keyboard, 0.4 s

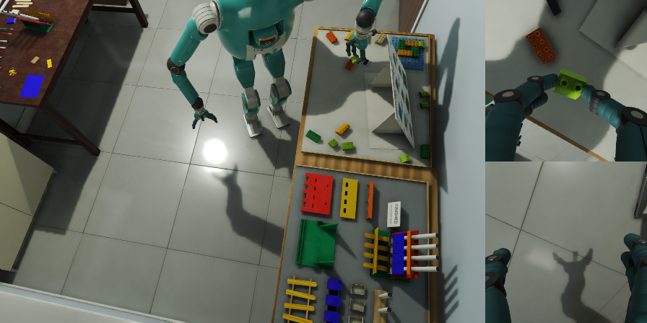R -442 1964 1151, -1 100 0, 95 1 31, 126, tips 0 -75 146, 12 74 147, -12 74 147. L 383 1380 1122, 0 100 1, 42 1 -91, 31, tips 0 25 146, 12 -16 149, -12 -29 147. Base. Camera 2304, -9 91 41, 99 10 0

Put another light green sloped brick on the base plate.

L> d43 r4 w62 q39 j1 x15
